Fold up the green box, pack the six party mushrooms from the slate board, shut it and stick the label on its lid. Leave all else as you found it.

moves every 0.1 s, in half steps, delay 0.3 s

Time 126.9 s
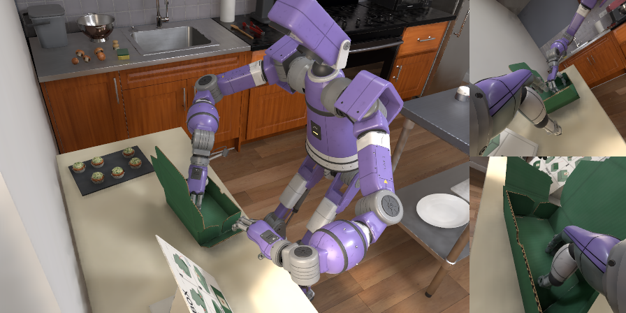C537 R479729485500600499482499402055t512509624i521577625m504579625r488580622e482669583 L521705424469585543553553434075t515497624i521410625m504404625r488404622e603675430

L496514500503500501500i500510500m500512500r500512500
L496514502t500497500i500505500m500505500r500505500
L496516502503500501500t500498500m500505500r500505500
L496516502503500501500i500502500m500501500
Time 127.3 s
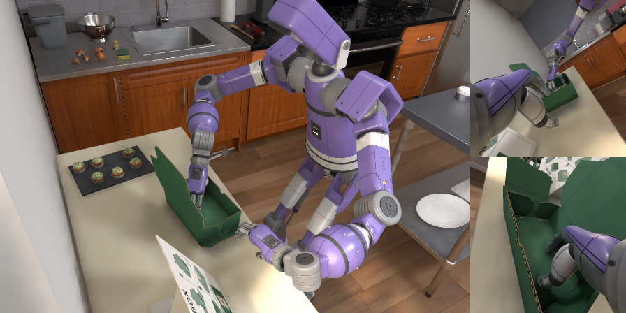C537 R479729485500600499482499402055t512509624i521577625m504579625r488580622e482669583 L521707424467583545552555435048t515484624i521422625m504419625r488419622e603677430

L496514500t501492499i500506499m500503499
L496514500501500502500t501500500i500501500m500501500
L496514502503500501500t500501500i500499500m500502500
L496516502503500501500
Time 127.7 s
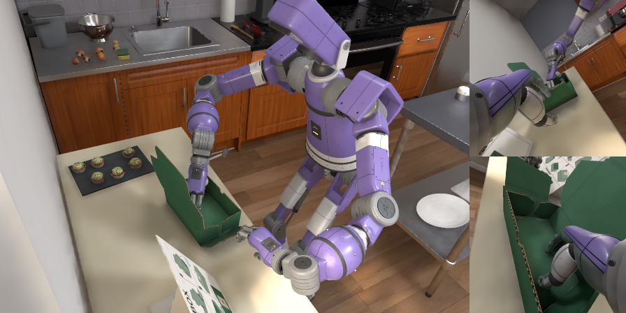C537 R479729485500600499482499402055t512509624i521577625m504579625r488580622e482669583 L521710425467582546552557436041t515481624i521426625m504423625r488424622e602678431

L498514501503500501500
L498514501i500499500
L497510499501500502500
hold
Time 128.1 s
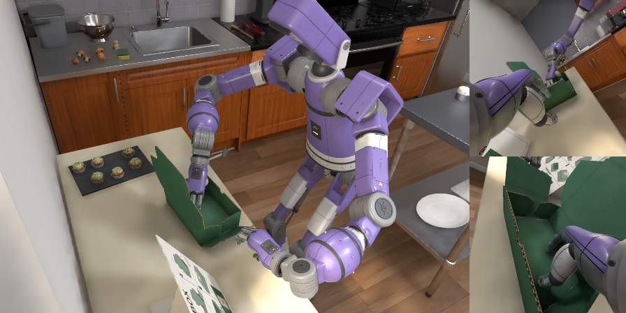C537 R479729485500600499482499402055t512509624i521577625m504579625r488580622e482669583 L521713426466581547551558437041t515482624i521426625m504425625r488424622e601680432

hold
hold
L486504518506500504500e497504504
L472506535513500509500e494514510
L463502548517500512500
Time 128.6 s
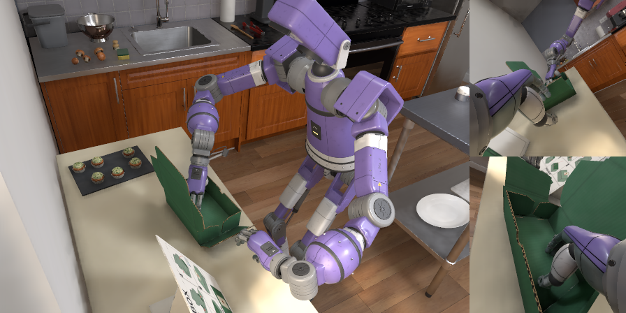C537 R479729485500600499482499402055t512509624i521577625m504579625r488580622e482669583 L521714426465581547551559437042t515482624i521425625m504425625r488424622e600680432

L463496548516500510500
L461492549511500510500
L460496552508500507500
L458496555m500499500
